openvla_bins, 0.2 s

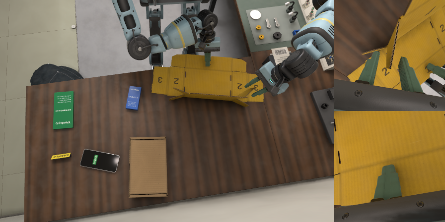R 196 -229 1087, 13 74 66, -98 -2 21, 0. L 332 -84 885, -42 31 85, -61 -79 -1, 35. Base. Camera 1008, 1 -26 -96

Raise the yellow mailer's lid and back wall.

128 130 134 128 128 128 0 122 132 140 127 128 129 73 128 128 128
